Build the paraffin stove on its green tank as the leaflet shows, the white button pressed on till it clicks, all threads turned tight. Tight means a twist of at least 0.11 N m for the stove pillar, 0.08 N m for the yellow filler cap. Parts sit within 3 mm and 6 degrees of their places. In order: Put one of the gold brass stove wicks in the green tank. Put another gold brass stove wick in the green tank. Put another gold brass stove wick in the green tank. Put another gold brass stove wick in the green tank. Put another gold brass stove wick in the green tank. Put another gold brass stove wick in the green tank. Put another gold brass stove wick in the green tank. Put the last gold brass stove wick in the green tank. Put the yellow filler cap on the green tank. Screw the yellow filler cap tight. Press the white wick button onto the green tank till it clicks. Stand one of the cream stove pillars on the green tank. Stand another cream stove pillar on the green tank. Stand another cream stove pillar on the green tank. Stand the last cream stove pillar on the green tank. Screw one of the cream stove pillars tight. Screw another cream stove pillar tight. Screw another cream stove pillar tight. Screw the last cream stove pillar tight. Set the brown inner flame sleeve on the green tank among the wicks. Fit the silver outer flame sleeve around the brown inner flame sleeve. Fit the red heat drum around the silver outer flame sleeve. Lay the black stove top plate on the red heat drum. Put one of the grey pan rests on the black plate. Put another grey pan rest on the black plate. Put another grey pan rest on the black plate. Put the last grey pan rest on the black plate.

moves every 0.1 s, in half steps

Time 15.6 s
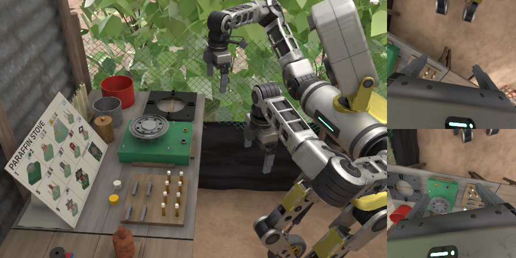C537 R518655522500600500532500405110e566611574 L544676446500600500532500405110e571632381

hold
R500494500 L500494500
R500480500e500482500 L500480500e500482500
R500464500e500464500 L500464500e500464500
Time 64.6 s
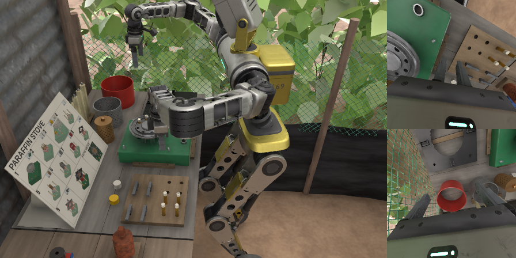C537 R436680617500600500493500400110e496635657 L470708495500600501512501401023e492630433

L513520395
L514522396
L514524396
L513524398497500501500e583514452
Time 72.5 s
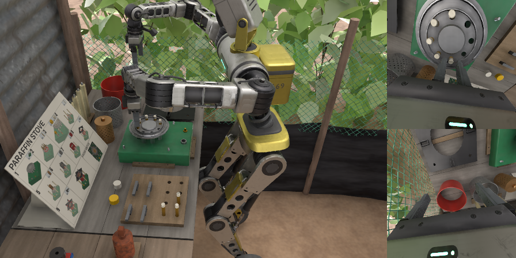C537 R436680617500600500493500400110e496635657 L443706533500600500512500401023e473633471

L524474461
L536486433
L549496413
L552502403
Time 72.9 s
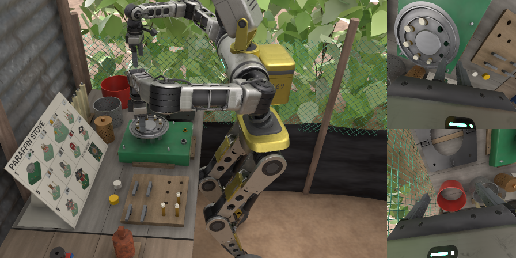C537 R436680617500600500493500400110e496635657 L450704520500600500512500401023e478628457

L554508404
L554514404498500499500
L554516404e558500416
L554518404e567502417
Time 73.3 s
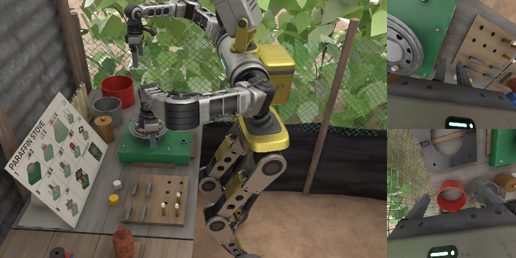C537 R436680616500600500493500400110e496635657 L463707497500600500512500401023e489628437

L554520404e574508421
L554520404e584512425
L554520404e592518430
L553522406e601524435
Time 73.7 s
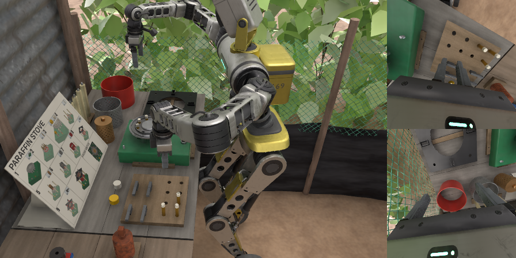C537 R436680617500600500493500400110e496635657 L474711476500600501511500401023e508631420

L552524408e607540444
L548528414e605542454
L542528425e593538470
L530528448e564528483
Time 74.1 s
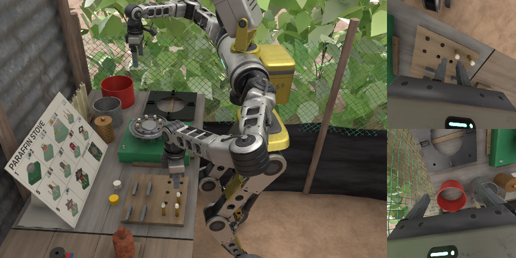C537 R436680616500600500493500400110e496635657 L483716460500600500511500401023e530639410

L515524472e533520492
L505514489
hold
hold
hold
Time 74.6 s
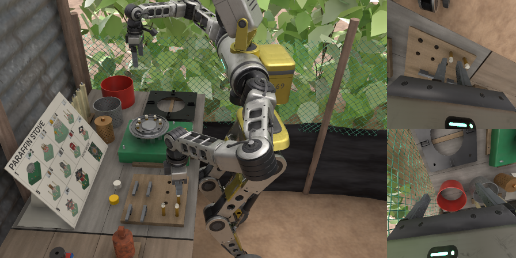C537 R436680617500600500493500400110e496635657 L485719456501600500511500401023e535642409

hold
L497514501
L497528501499500502500
L500532500
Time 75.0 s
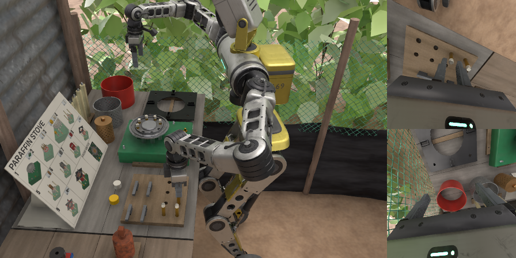C537 R436680617500600500493500400110e496635657 L485722456500600500511500401023e533642409

L500524500
L500514500
hold
hold
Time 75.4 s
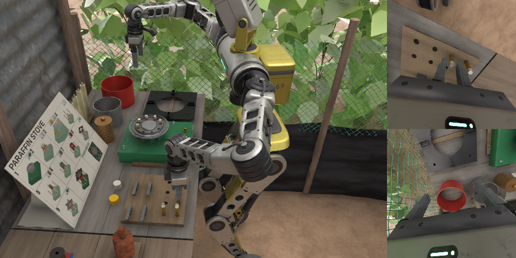C537 R436680616500600500493500400110e496635657 L485726456500600500511500401023e532643409

L500500500500500500484
hold
hold
hold
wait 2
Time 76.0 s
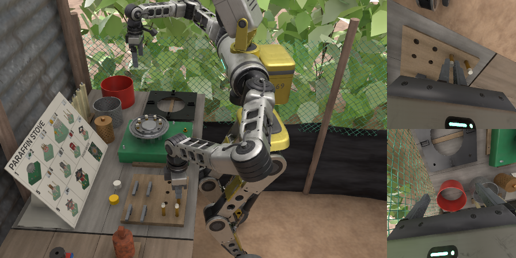C537 R436680616500600500493500400110e496635657 L485726456500600500511500401010e532643409

L500476500
L499450502
L496430510
L495422520
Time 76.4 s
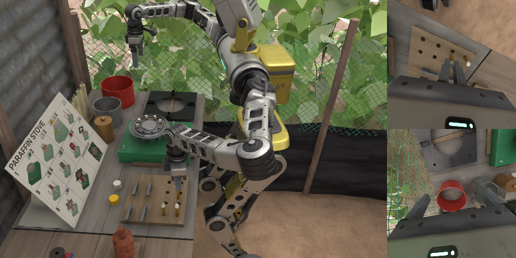C537 R436680616500600500493500400110e496635657 L485717457500600500511500401010e534641409

L488422542
L481428566
L475440583e413456527
L473454594e400456540
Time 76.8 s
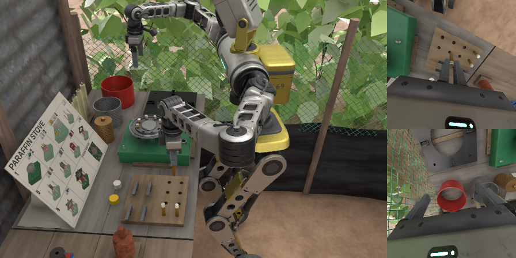C537 R436680616500600500493500400110e496635657 L481701470500600499511499401010e522635412

L473466598e399460550
L470474602e401462561
L468480602
L469484603
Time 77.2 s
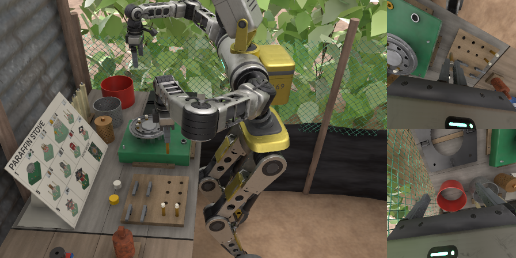C537 R436680617500600500493500400110e496635657 L474694495500600499512499401010e500626426

L471488604503500499500
L469490603
L469492603502500501500e438484593
L470494602
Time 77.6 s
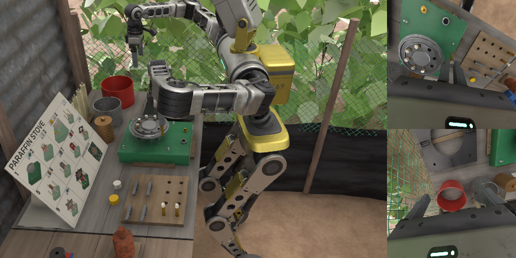C537 R436680616500600500493500400110e496635657 L468692517500600500512500401010e485623446

L473498594
L478504578
L485510552
L490514527
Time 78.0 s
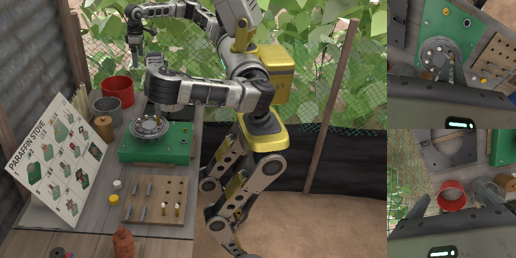C537 R436681617500600500493500400110e496635657 L464693531500600500512500401010e477624462

L496512510502500501500
hold
hold
hold
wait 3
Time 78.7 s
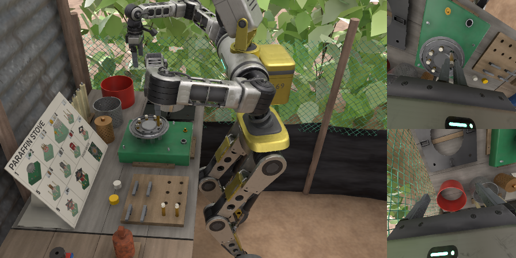C537 R436680616500600500493500400110e496635657 L464695532500600501512501401010e477625463

L500514500498500499500
L501532498
L501550498498500499500
L500558500
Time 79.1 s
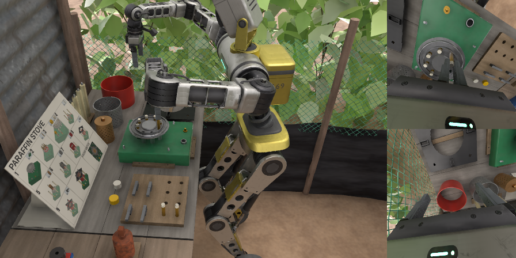C537 R436680617500600500493500400110e496635657 L464701532501600499512499401010e476628464

L500556500
L500546500
L500526500
hold
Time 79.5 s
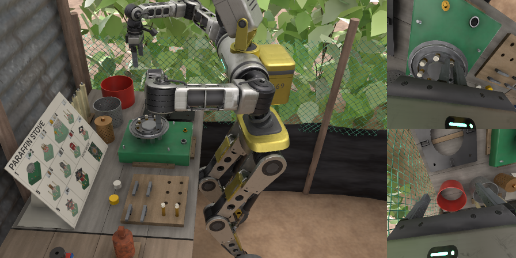C537 R436680617500600500493500400110e496635657 L464711532501600499512499401010e475634465

L500500500
hold
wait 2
L500500500500500500513
hold
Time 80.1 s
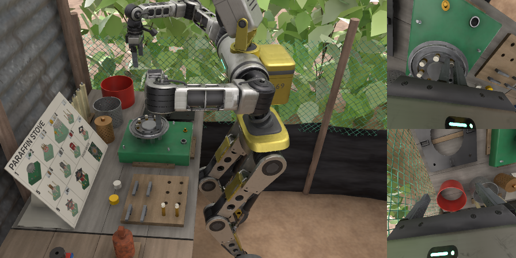C537 R436680616500600500493500400110e496635657 L464711532501600499512499401010e475634465

hold
hold
hold
hold
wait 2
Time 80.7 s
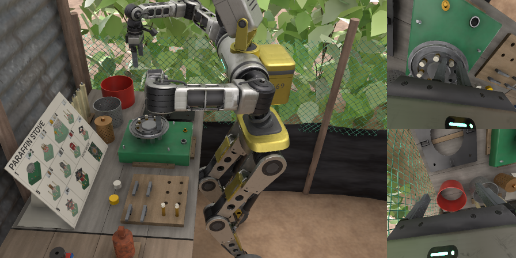C537 R436680616500600500493500400110e496635657 L464711532501600499512499401023e475634465

hold
L500482500
L500466496
L502466478e511472479
